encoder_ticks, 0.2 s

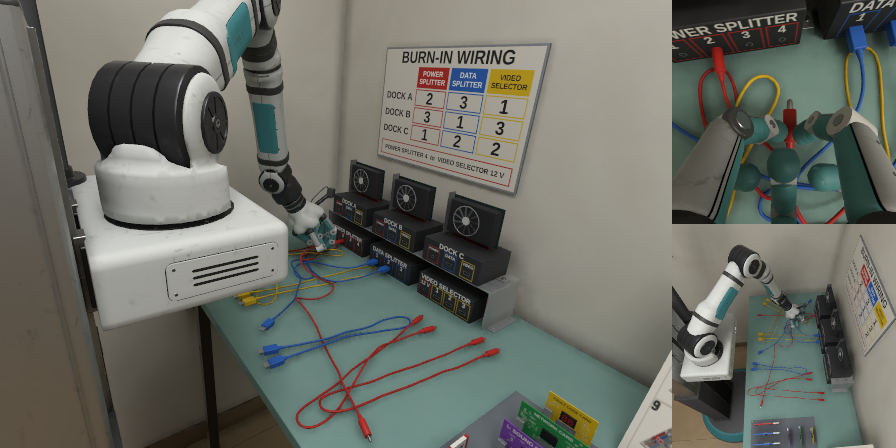R joints -49 54 104 -87 29 -77, 530 349 853, 56 -10 -82, -75 -48 -46, 22, tips 0 -8 142, 16 5 140, 16 22 108, 12 -17 93, -25 -8 108. Torso joints 780. Base. Camera -40 -470 1305, 55 75 -36, 82 -58 6
1496,2664,3232,1060,2380,1170,22,0,-8,142,16,5,140,16,22,108,12,-17,93,-25,-8,108,780,0,0,2048

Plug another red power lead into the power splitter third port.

1521,2717,3154,1015,2341,1124,18,0,3,133,2,-5,134,16,22,108,12,-17,93,-26,-9,109,780,0,0,2048
